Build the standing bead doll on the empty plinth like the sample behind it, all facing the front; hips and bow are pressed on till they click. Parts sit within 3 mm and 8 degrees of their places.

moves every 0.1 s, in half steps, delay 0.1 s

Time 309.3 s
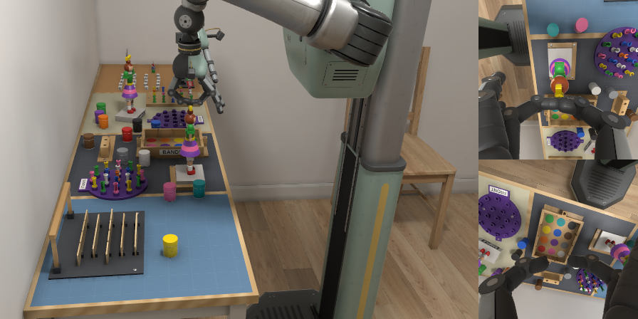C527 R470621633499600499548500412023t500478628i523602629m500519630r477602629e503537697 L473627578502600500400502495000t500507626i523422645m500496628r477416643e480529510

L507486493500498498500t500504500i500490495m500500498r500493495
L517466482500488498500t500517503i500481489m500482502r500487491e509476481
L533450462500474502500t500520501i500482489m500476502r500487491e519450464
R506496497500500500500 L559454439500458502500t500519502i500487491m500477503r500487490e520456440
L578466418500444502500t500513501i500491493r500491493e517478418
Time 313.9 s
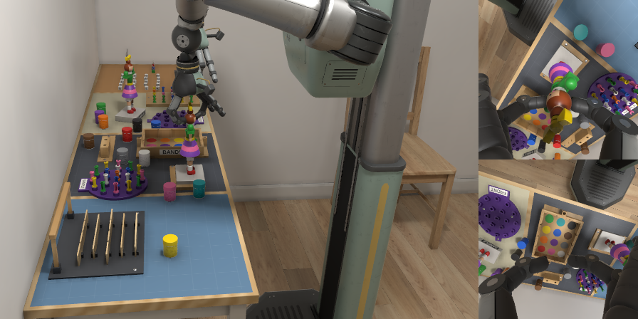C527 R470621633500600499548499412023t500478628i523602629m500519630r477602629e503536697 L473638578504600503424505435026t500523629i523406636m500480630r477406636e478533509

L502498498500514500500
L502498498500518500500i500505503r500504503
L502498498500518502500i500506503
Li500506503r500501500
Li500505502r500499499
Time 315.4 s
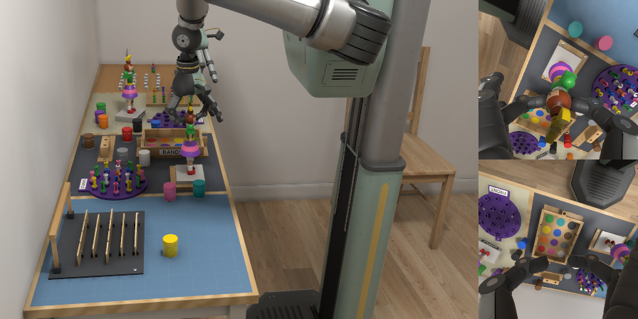C527 R470621633500600499548499412023t500478628i523602629m500519630r477602629e503536697 L473638578504600502416505446031t500526629i523417643m500477631r477413642e479532510

L502496498i500486492r500488491
L502486498t500505500i500487491
L503472496i500488491r500494496
L505456493r500489491e511470493
L510446489i500494495r500490492e514462488
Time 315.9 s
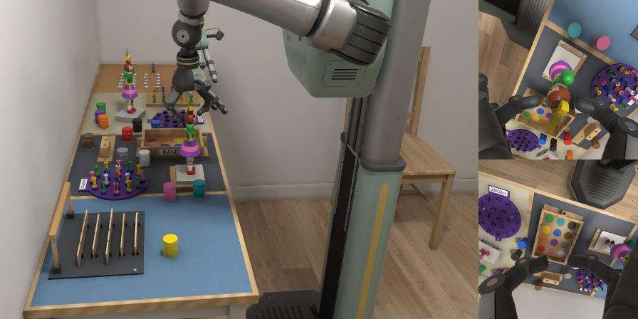C527 R470621633500600499548499412023t500478628i523602629m500519630r477602629e503537697 L473633577504600502416505446043t500531629i523401632m500470631r477405635e480529509

L515444480
L520448468
L530456456
L536466444498500500500
L540476441
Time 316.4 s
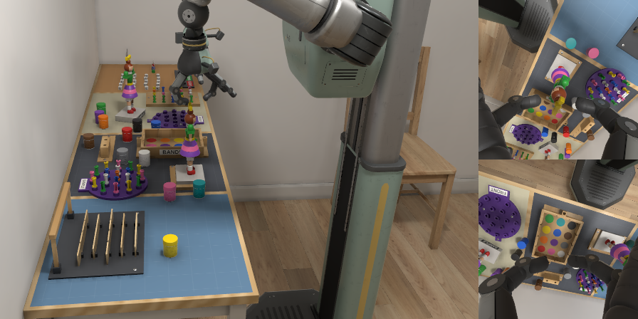C527 R470621633500600499548499412023t500478628i523602629m500519630r477602629e503537697 L480620566504600502416504446044t500532629i523398629m500470631r477397629e484520497

L541482439498500502500
L541486437e519484446
L543490437498500502500e521484446
L538494445498500502500
L533496454498500502500
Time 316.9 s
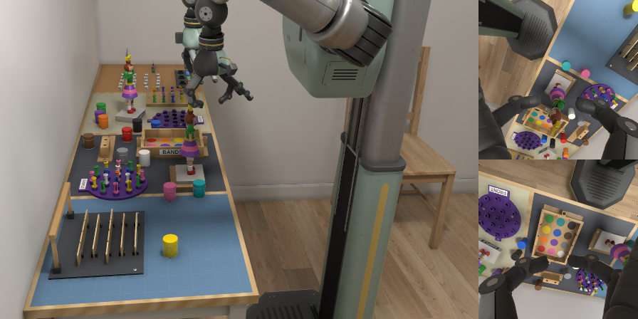C527 R470621633500600499548499412023t500478628i523602629m500519630r477602629e503537697 L489617552502600501416502446044t500532629i523398629m500470631r477397629e489516482

L525496465
L517498476500500502500
L510498487
hold
hold
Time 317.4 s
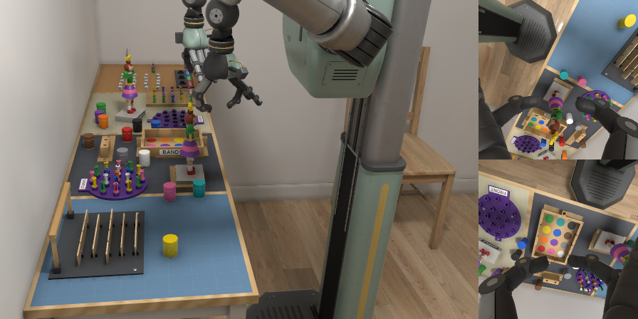C527 R470621633500600499548499412023t500478628i523602629m500519630r477602629e503537697 L493617546500600501416500446044t500532629i523398629m500470631r477397629e491516477

L502500498
hold
hold
hold
hold
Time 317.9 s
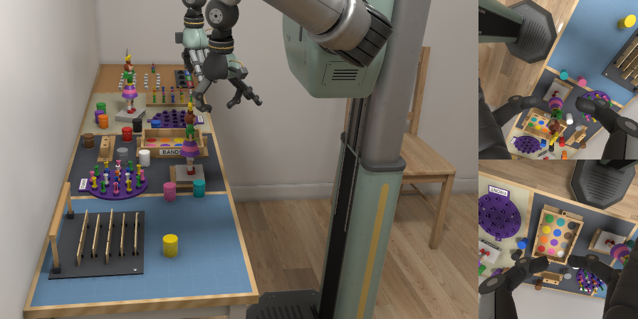C527 R470621633500600499548499412023t500478628i523602629m500519630r477602629e503537697 L493617546500600500416501446044t500532629i523398629m500470631r477397629e491516478

hold
hold
hold
hold
hold
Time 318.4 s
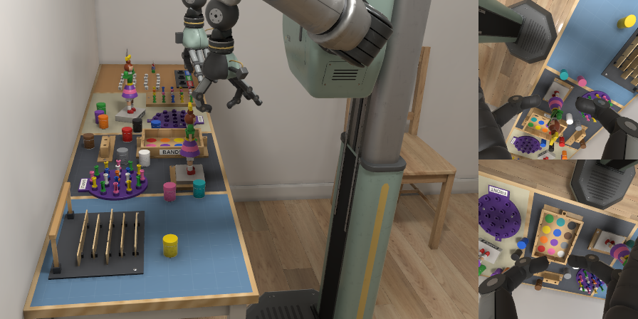C527 R470621633500600499548499412023t500478628i523602629m500519630r477602629e503537697 L493617546500600500416501446044t500532629i523398629m500470631r477397629e491516478

done
